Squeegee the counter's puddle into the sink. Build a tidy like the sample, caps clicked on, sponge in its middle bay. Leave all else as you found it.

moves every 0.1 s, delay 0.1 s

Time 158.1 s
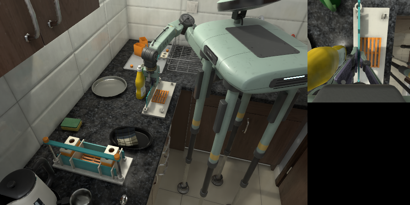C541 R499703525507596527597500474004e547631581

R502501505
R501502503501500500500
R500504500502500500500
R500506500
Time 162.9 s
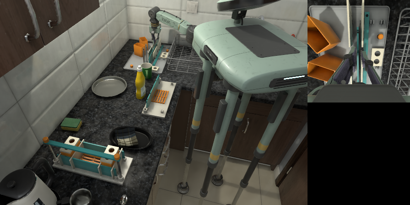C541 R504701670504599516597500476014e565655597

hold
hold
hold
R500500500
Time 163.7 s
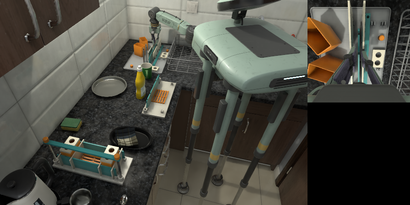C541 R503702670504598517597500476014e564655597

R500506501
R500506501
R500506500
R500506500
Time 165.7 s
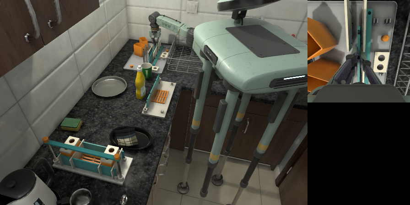C541 R504710670504598517597500476004e566660598

hold
R500499500
R500496500
R500485500
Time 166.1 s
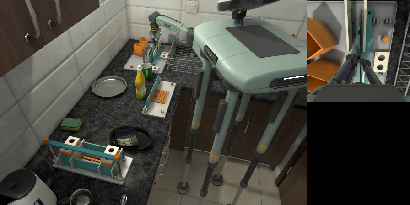C541 R504710670504598517597500476004e566660598

R500472499
R501457494e497476495
R502449487e504471495
R505449473
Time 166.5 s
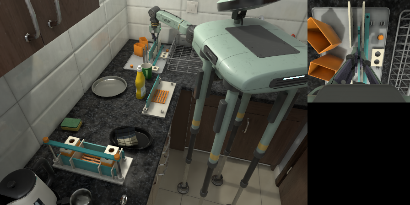C541 R504697669504598517597500476004e565654597

R507456460
R509470449
R510482442e542486501
R511491437e540489500
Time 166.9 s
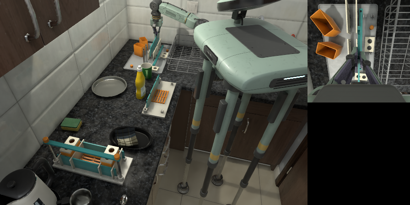C541 R506681652504598518597501476004e577645597

R511494435498501500500e535491498
R511495435e529494498
R511496436e523494497
R510495437e519493496
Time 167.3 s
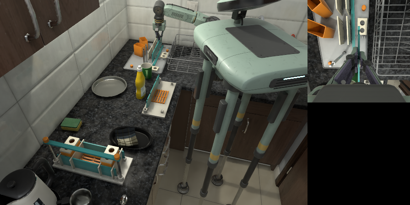C541 R511678626504598518597501475004e593641596

R510495436e515493496
R510495436e511492496
R511496437498501499500e508491495
R510495437e504490495
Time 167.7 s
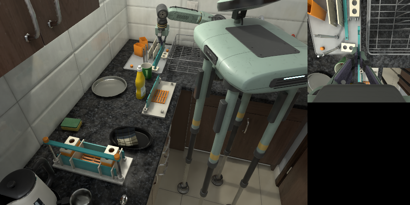C541 R515676600504598518597501475004e600637595

R510495437499501500500e501489495
R510494436500501501500e500486494
R510495437500500502500
R509495436499500501500
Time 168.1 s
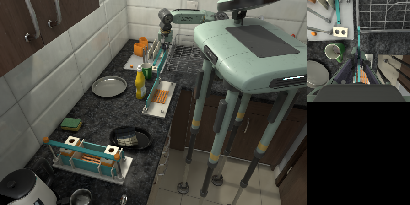C541 R520674574504598519596502474004e601632592

R510497437497500498500
R510502436495501494500
R510511438495501493500e466491497
R507527448498501498500e468505504
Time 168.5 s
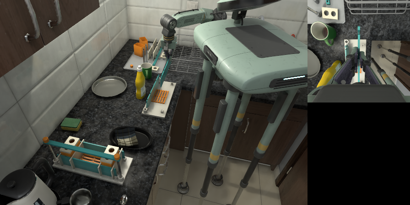C541 R524674549508598516596497473004e595625589

R505542461500500504500e478510506
R503550476500500505500e485513507
R502548488e483527513
R500540495e484530514
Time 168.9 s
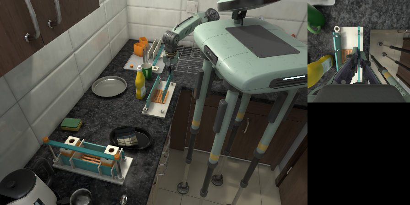C541 R526691535506598518596499473004e585626590

R499529498499500501500e490521509
R499514500
hold
hold
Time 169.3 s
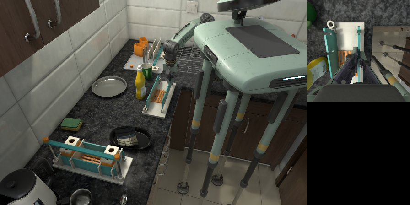C541 R526701534505598517596500473004e580635594

R500499500
hold
R500502499498500501500
R500505499497500501500
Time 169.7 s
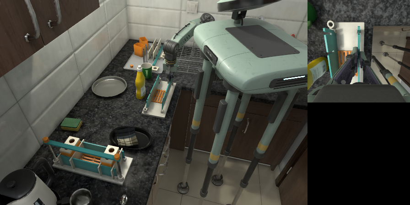C541 R526701534505599517596500473004e581635594

R500506499497500501500
R499506500
R500504501
R501502503
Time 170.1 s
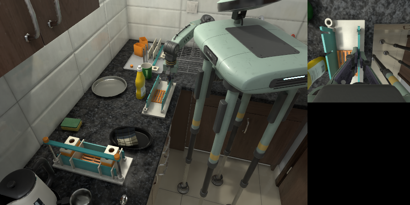C541 R526704534504599514596500473004e582638595

R501501505500499500500
R501502503501499499500
R500504500502500499500
R500505499503500500500
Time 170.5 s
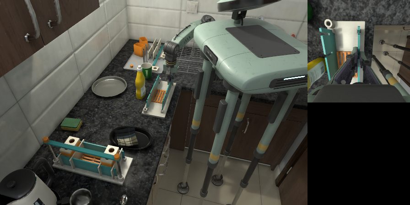C541 R526704535504599514596500474004e583638595

R500506499502500500500
R500505499
R499505499
R499503499
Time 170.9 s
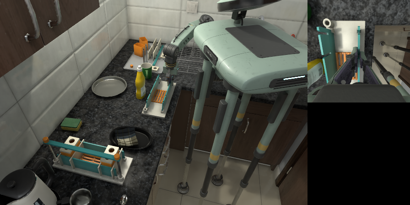C541 R526707535504599516596500473004e580637595

hold
R500500500500500500500
hold
hold
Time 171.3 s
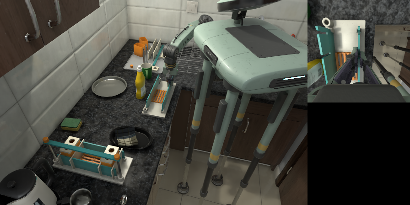C541 R526707535505599517596500473004e579637595

R500500500500500500510
hold
hold
hold
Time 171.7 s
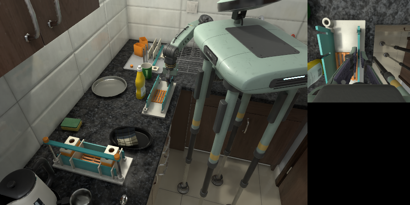C541 R526707535505598517596500473013e579637595

hold
hold
R500496500
R500484500
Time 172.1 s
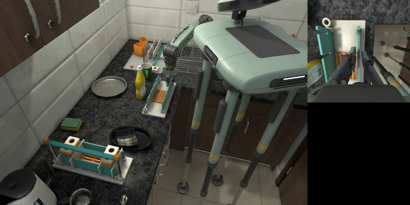C541 R526707535505599517596500473016e579637595

R499470503
R498459511499500498500
R496456523
R492465540498500500500
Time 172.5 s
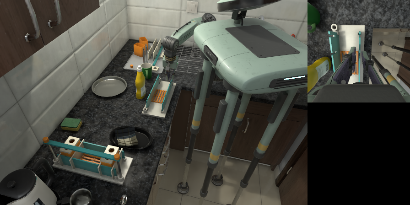C541 R525692539506599516596499473016e585634594

R489479553498500502500
R487492562498500502500
R487500564498500501500e528509502
R487504565498499501500e523502498
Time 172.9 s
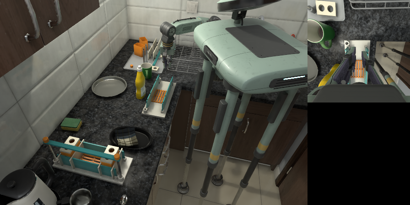C541 R521687559504599512596500474016e594640596

R488504564499499501500e516505500
R487504563499499501500e507513503
R487504564499500501500e501513504
R487505564498500501500e497513504
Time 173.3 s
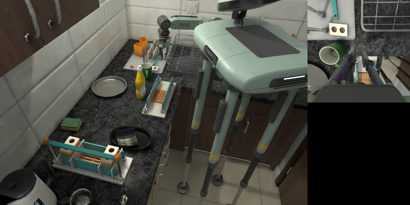C541 R516688585503600509597500475016e601643596

R487505564e493510504
R487505565499499501500e488510504
R487504563498499501500e483508504
R487505563e479507503
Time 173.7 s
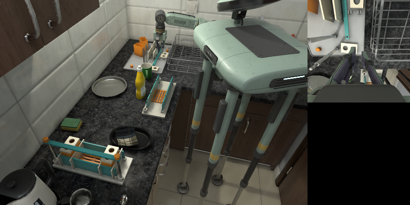C541 R511689611502600505597500475016e598648598

R487505564499500501500e473506503
R487507563499500501500e469507502
R487510561499500501500e463508501
R488518555499499501500e463509499
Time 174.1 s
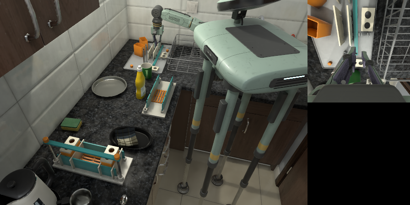C541 R506691636501600501597500475016e587650599

R491523542
R495524526
R497521512501500500500
R499512504
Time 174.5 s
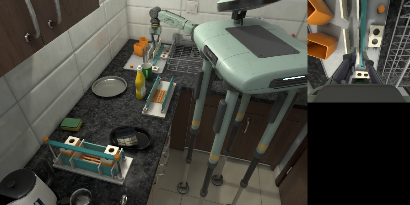C541 R503700651500600499597500476016e575655599

R500505501
hold
hold
R499508500
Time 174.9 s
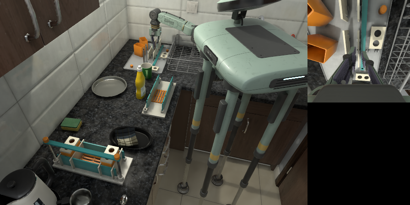C541 R503702652500600500597500476016e575656599

R499515500
R500519500
R500518500
R500516500
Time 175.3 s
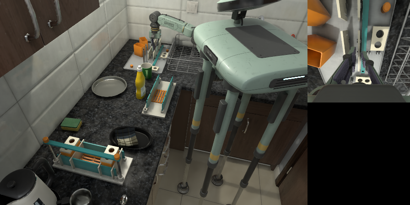C541 R502708651500600500597500476016e575660600

R500513500
R500508500
hold
hold
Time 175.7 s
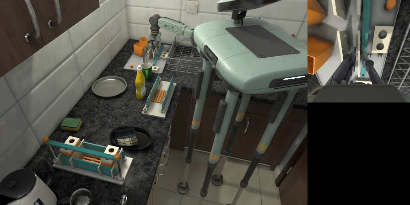C541 R502712651500600500597500476016e576662600

hold
R501500500500500500484
hold
R501500500
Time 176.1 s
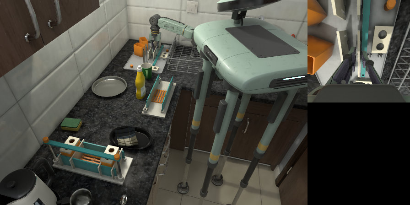C541 R503712651500600500597500476014e576662600

hold
hold
hold
R500499500
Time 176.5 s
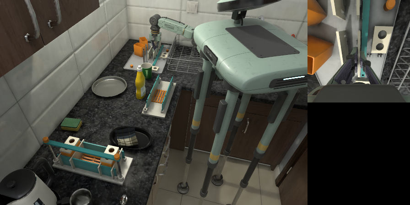C541 R503712651500600500597500476004e576662600

R500496499
R501486496500499500500e503489499
R503477491500497500500
R508477474500493500500
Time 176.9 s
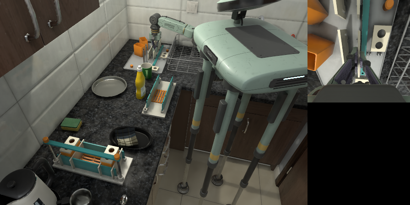C541 R503709650500600500597500477004e577661600

R511483455500488500500
R514487443500484500500e540494501
R515487439499483500500e536493499
R515487437498483499500e529495498
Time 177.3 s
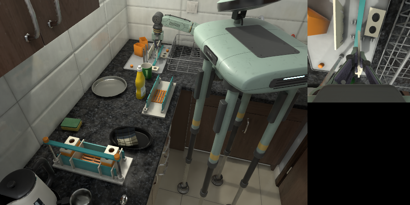C541 R508701629499600502600501497004e593656600

R513488438498483499500e524495497
R511488438499483500500e519484495
R509488437499483500500e517477493
R507488436499482499500e509482495
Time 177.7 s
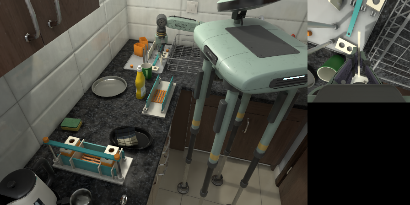C541 R513697607499600501598500518004e601653599

R505488436498482499500e501489497
R503487435499482500500
R502487437499483500500
R500487436499482500500
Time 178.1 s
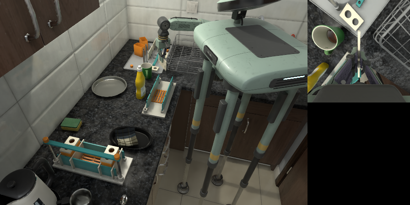C541 R515692581499600501591500542004e603647597

R498488436499482499500e477489500
R497487436499482499500e471485498
R496487436499482500500
R494487436499483500500
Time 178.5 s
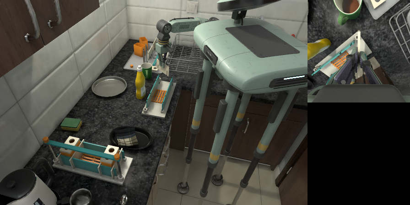C541 R514686552500600501576499565004e591641597

R493488435499482500500e450490493
R491488437499483500500e446491490
R489487436499482500500e443488485
R486487437499483500500e443483478
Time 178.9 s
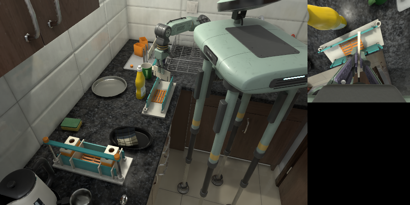C541 R511682529500600501560499580003e575637594

R484488438499483500500e444482472
R483493437499483500500e439492469
R484500438499483500500e438501467
R486515448499485500500e442519473
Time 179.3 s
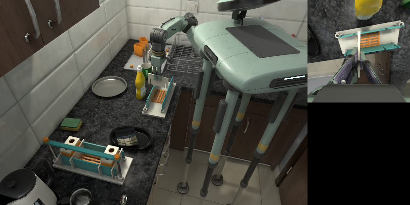C541 R505678504500600501539499592003e552631583

R489526463499489501500e457524481
R494530479
R498525491499498501500
R500515498
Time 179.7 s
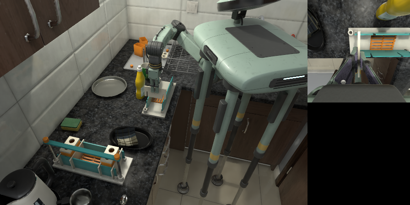C541 R501688491500600501527499596003e533638574

hold
hold
hold
R499501500
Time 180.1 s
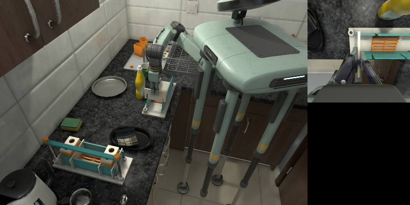C541 R502690490499600500527500596003e533640575

R499504500500500499500
R499506500
R499506500
R500505500
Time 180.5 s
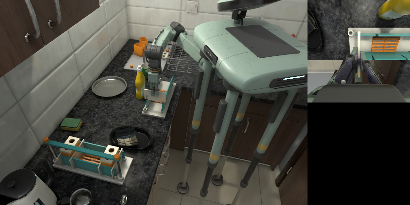C541 R501692491500600500527500596003e532641575

R500506500
R500506500
R500506500
R500506500
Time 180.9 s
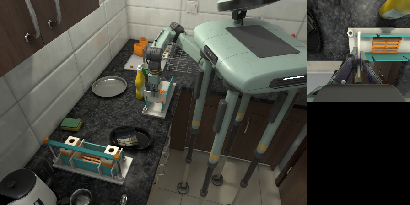C541 R501694491500600500527500596003e532642575

R500506500
R500506500
R500506500
R500506500
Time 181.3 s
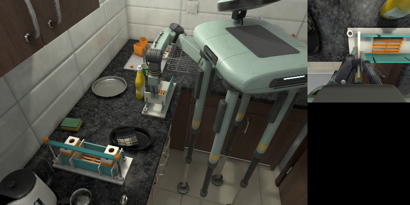C541 R501697491500600500527500596003e531643575

R500506500
R500506500
R500506500
R500506500
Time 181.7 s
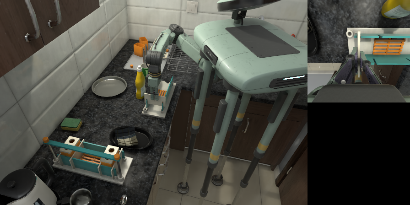C541 R501699491500600500527500596003e531644576

R500506500
R500506500
R500506500
R500505500
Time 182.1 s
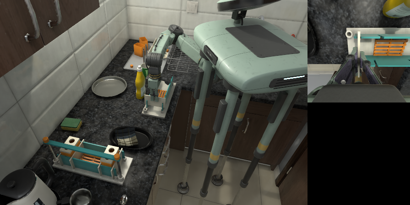C541 R501702491500600500527500596003e531645576

R500506500
R500506500
R500506500
R500506500
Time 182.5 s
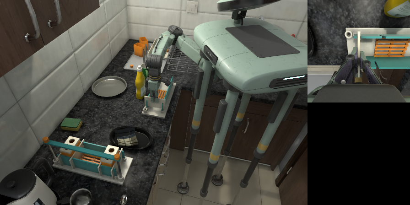C541 R501705491500600500527500596003e530647576

R500506500
R500506500
R500506500
R500506500e501499501
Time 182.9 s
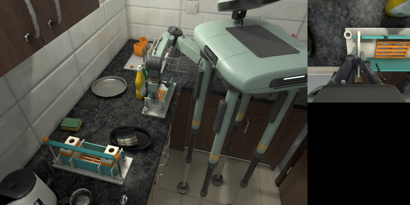C541 R501707491500600500527500596003e530648576

R500506500
R500505500
R500505500
hold
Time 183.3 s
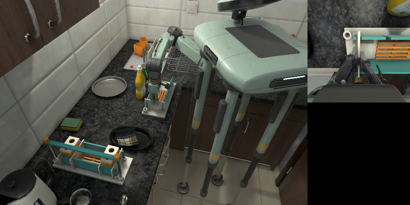C541 R501709490500600500527500596003e530648576

hold
hold
hold
R500501500500499500510
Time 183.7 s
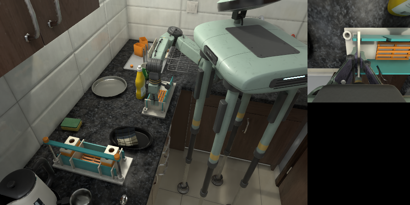C541 R501710491500600500527500596003e530648576

hold
R500501500500500500500
hold
hold
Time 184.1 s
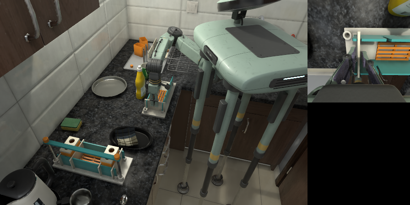C541 R501710491500600500526500596016e530648576

hold
R500497500
R500486501
R501474505500501500500
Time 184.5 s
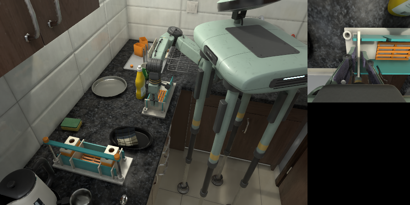C541 R501709491500600500526500596016e530648576

R503468519500505500500
R506471535500510500500
R510482550500514500500
R512495558500515499500e555503534
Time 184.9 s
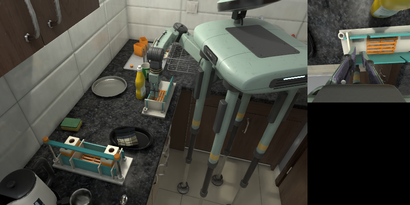C541 R503697500500600500535501594016e538645581

R512500563501517499500
R511501563501517500500
R509501563501517500500
R508501564500517500500
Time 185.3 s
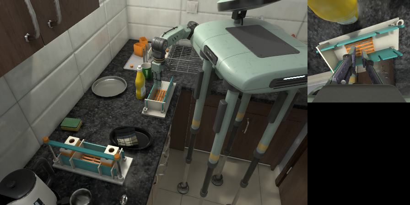C541 R508697529500600500559500581016e568649596

R505500562500517500500
R503500564501517499500e545506507
R501500564501517499500e538503503
R500500565501518500500e538492499
